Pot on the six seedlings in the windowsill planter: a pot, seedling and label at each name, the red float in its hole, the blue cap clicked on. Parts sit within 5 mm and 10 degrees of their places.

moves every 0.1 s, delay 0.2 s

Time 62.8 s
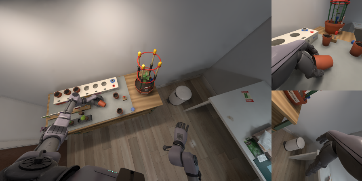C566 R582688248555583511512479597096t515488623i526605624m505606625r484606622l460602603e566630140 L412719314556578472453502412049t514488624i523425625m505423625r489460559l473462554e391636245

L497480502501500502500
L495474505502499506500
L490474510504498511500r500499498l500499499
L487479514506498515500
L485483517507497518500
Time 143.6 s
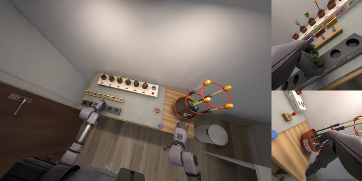C566 R585685248555583511513479597096t515488623i526605624m505606625r484606622l460602603e567627140 L423712302500600500475500403040t515481625i523424626m505427626r487426622l466424610e407641202

Lt500496500i499507500m500506500r501506500l501504500
Lt500495500i499507500m500506500r500505500l501504500
Lt500500499i499507500m500501500r501506500l501505500
Lt500496499i500503499m500502499r501506500l501506500
Lt501491498i500503498m500502498l502508500
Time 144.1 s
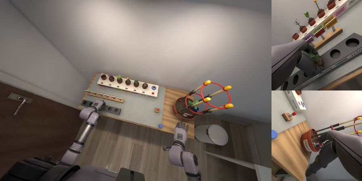C566 R585685248555583511513479597096t515488623i526605624m505606625r484606622l460602603e567627140 L423712303500600500475500403029t515478625i522433626m505434626r488435622l467430610e407641202

Lt501490498
L500499500i500504499m500503499
L500495500
L500489500t500493499
L499480500
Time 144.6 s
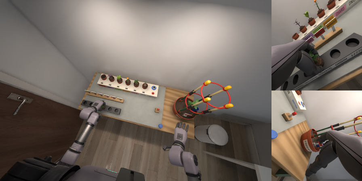C566 R585685248555583511513479597096t515488623i526605624m505606625r484606622l460602603e567627140 L424712302500600500475500403026t515475624i522434625m505434625r488441622l469439610e407641202

L499472502500499500500
L499469512500498500500
L498470525500498500500
L497474539500497500500
L495477547500496500500
